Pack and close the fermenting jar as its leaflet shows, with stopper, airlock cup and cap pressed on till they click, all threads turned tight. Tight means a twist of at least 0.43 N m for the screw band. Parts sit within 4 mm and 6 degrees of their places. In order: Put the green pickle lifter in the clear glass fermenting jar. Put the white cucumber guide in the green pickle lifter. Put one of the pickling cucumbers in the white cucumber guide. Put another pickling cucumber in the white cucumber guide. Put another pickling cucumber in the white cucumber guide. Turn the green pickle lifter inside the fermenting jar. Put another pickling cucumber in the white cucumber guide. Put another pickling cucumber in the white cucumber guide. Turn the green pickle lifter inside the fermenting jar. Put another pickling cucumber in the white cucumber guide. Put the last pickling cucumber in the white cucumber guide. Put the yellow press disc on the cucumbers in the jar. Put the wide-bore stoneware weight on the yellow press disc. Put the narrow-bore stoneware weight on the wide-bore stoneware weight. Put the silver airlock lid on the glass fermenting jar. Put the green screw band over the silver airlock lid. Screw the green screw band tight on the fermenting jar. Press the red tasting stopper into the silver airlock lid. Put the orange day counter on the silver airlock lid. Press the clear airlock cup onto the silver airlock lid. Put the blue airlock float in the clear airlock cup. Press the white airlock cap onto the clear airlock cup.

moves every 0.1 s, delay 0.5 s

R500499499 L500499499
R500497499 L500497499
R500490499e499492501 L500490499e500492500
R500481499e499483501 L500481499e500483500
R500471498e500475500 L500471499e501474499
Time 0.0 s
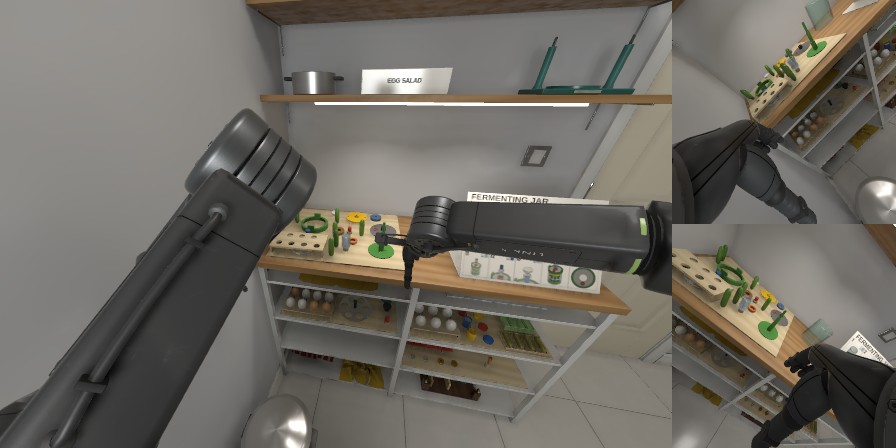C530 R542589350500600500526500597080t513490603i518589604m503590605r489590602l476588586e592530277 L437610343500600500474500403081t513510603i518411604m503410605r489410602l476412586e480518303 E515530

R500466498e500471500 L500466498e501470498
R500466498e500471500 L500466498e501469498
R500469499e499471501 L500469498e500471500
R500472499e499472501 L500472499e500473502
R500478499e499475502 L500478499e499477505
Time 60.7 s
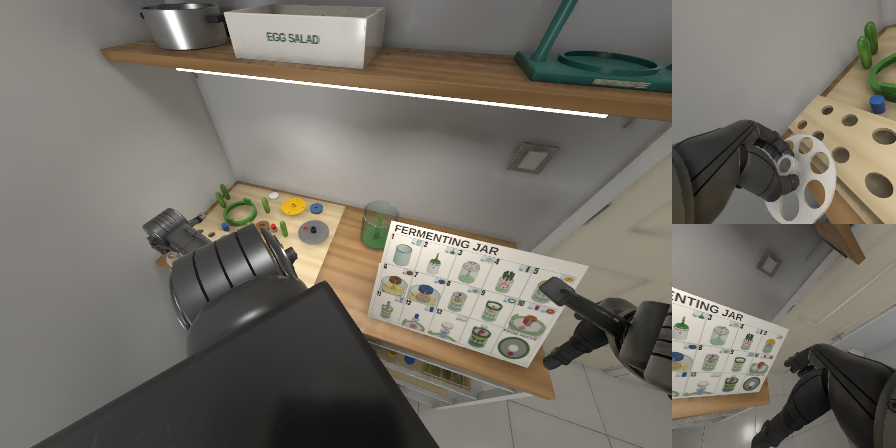C548 R578582272500600500584500554080t513490603i518589604m503590605r489590602l476588586e593505199 L383641351501600502588500453018t512475604i521445606m505444605r492464547l481465542e463625302 E557548

L545503515499527500500e532447538
L547505515499527500500e530449531
L549506515500527500500e527450526
L550506515500527499500e523451522
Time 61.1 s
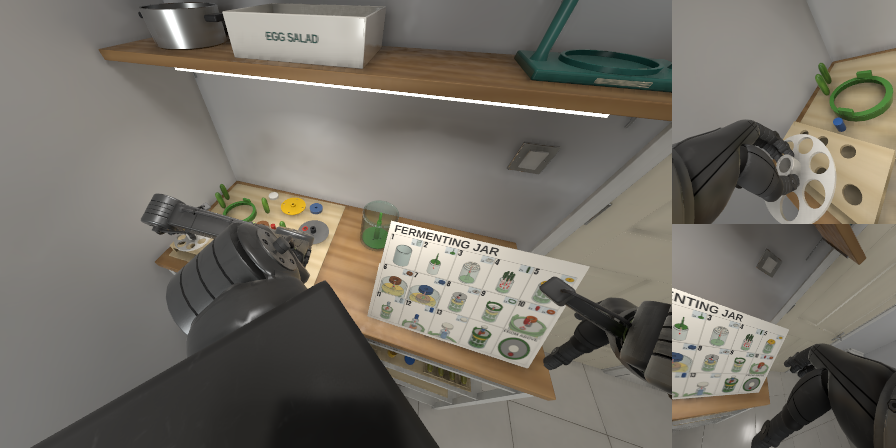C548 R578582272500600500584500554080t513490603i518589604m503590605r489590602l476588586e592505198 L392634360502600503568501427018t513475604i521445606m505444605r492464547l481465542e476606332 E557548

L551505514500527499500t503480493i497512496e521451518
L551504513500527499500e520454514
L552501512500528500500e519454511
L554500512500528500500e519457508
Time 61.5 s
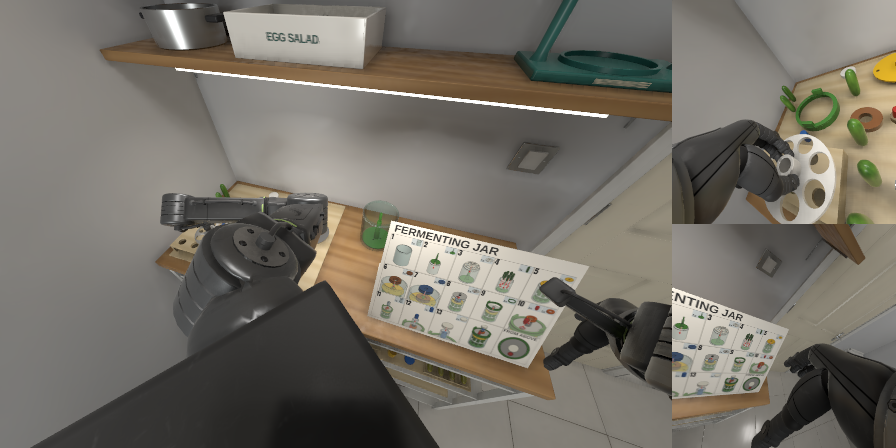C548 R578582272500600500584500554080t513490603i518589604m503590605r489590602l476588586e592504199 L404636365502600501548500412018t513475604i521445606m505444605r492464547l481465542e484594341 E557548

L556497512500528500500e521458505
L558495511499527499500e522459502
L560492510499527499500e521455500
Re500499501 L562489509500527499500e520450498
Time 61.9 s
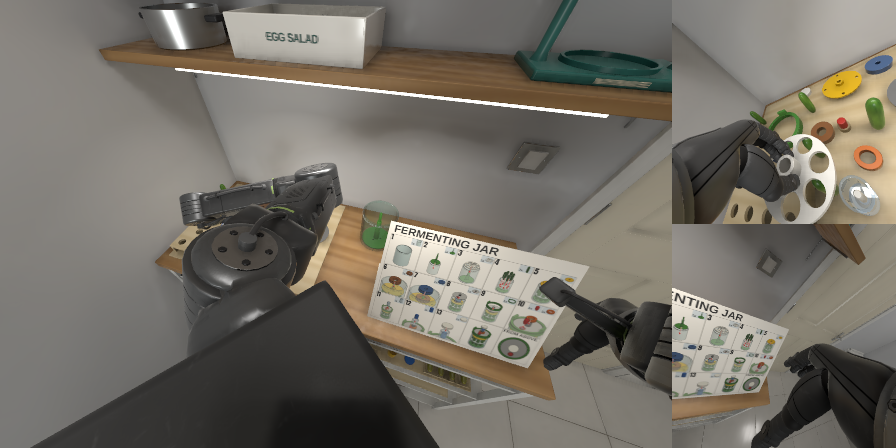C548 R578582272500600500584500554080t513490603i518589604m503590605r489590602l476588586e592504199 L421638370502600501518500402018t513475604i520445605m505445605r492464547l481465542e492576348 E557548

L564485508500527499500e518443496
L567481507500527499500e518439492
L569478506500527500500e515435488
L571476504500528500500e514436484
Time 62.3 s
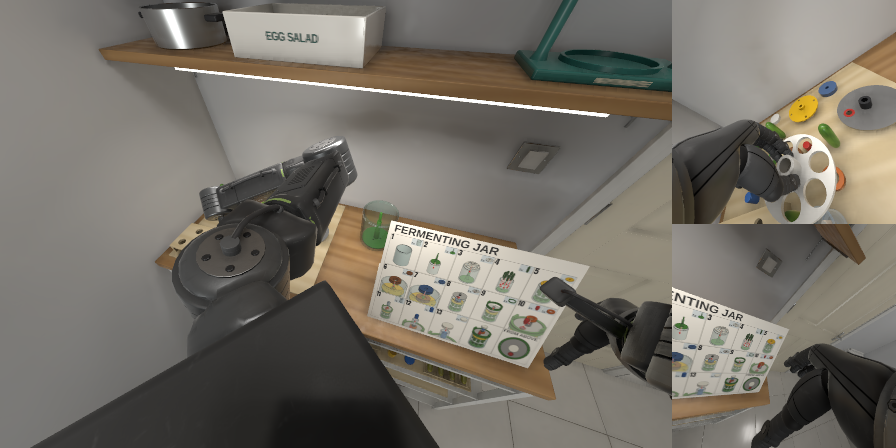C548 R578582272500600500584500554080t513490603i518589604m503590605r489590602l476588586e592504198 L437637373502600500493500400018t513475604i520445605m505445605r492464547l481465542e497566349 E557548

L572473504500528500500t502479493m500508497e520446479
L572472504500528499500e526459476
L572473504499527499500e533472473
L572474504500527500500e535478471
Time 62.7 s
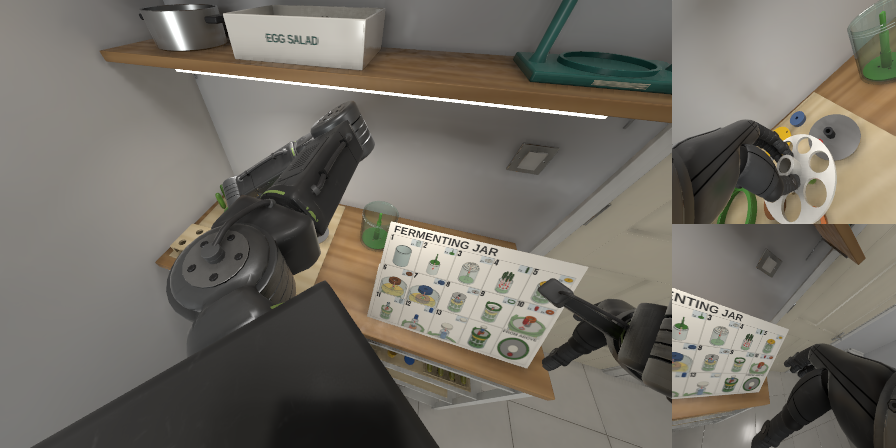C548 R578582271500600500584500554080t513490603i518589604m503590605r489590602l476588586e592504199 L456633376502600499465500406018t513475604i520445605m505445605r492464547l481465542e503551348 E557548

L573475504500527500500e532480471
L573477504500527500500e521476474
L573483504500527500500e516481478
L573489505500527499500e516491482
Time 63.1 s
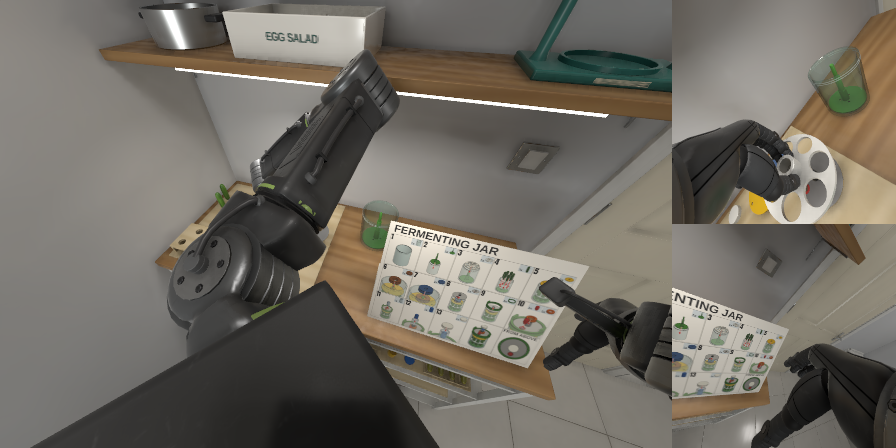C548 R578582272500600500584500554080t513490603i518589604m503590605r489590602l476588586e592504199 L478625378502600499439500421018t513475604i520445605m505445605r492464547l481465542e509533343 E557548

L574497505500527499500e519504486
L574505505500527499500e520515490
L570515505500525500500e518523495
L563522504500522500500
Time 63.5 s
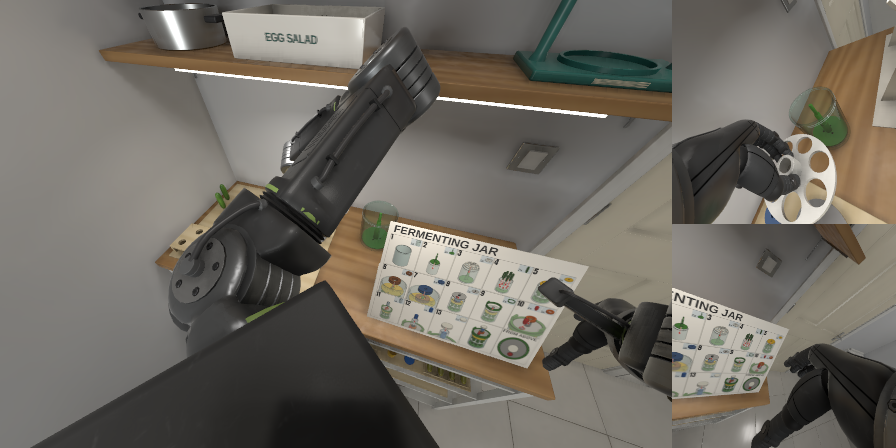C548 R578582272500600500584500554080t513490603i518589604m503590605r489590602l476588586e591504199 L501618380501600498419499441018t513475604i520445605m505445605r492464547l481465542e519526334 E557548

L544528502500516499500
L526529500
L510522499
L503513499
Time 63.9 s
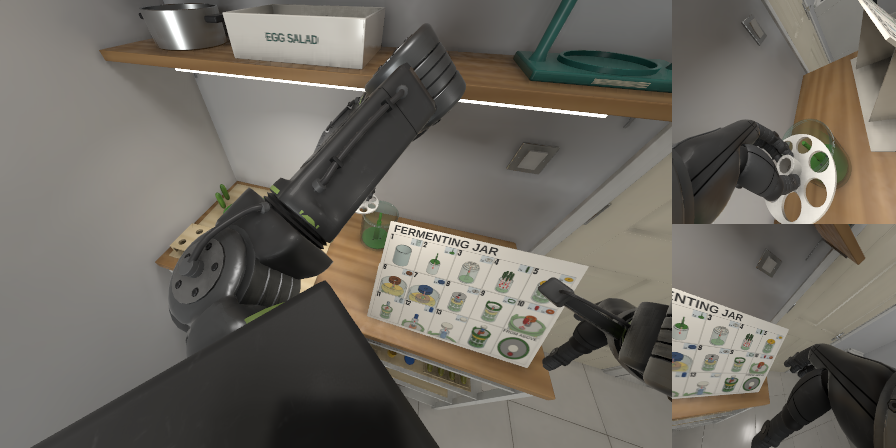C548 R578582272500600500584500554080t513490603i518589604m503590605r489590602l476588586e591504199 L526618382500600497405499470018t513475604i520445605m505445605r492464547l481465542e526526329 E557548

Lt501479492
hold
hold
hold
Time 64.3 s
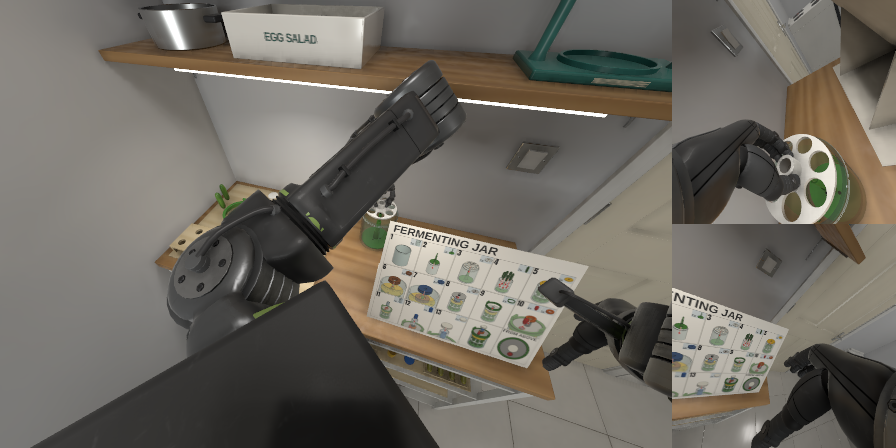C548 R578582271500600500584500554080t513490603i518589604m503590605r489590602l476588586e591504199 L537626383500600497401499483018t513475604i520445605m505445605r492464547l481465542e528533329 E557548

L499501499500502500500
L500502499499504500500
L500503499498506500500
L501505499498506500500
